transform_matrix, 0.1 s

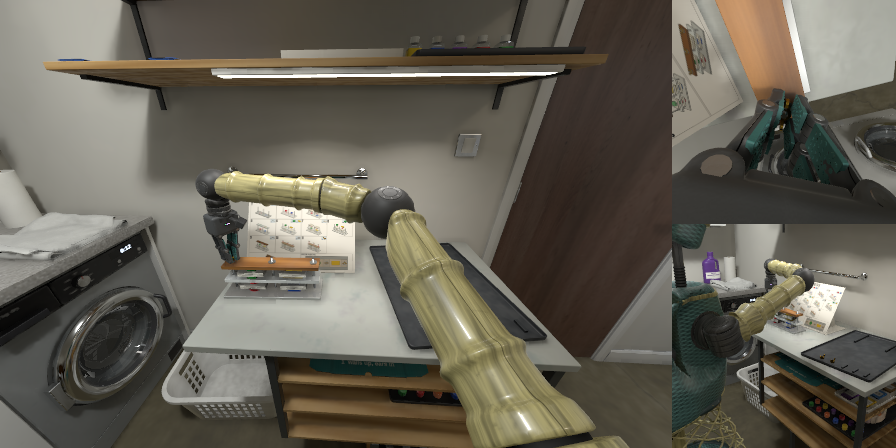R 806 210 142, 0 1 -100, -70 71 1, 12. Base. Camera 141 -17 540, 89 -16 -43, -18 -98 0
matrix: -0.711 -0.703 0.001 0.806 -0.703 0.711 0.008 0.210 -0.006 0.005 -1.000 0.142; gripper: 0.012
base: 0.000 0.000 0.000

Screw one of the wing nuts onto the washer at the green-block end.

matrix: -0.950 -0.312 0.000 0.806 -0.312 0.950 -0.001 0.210 0.000 -0.001 -1.000 0.142; gripper: 0.008
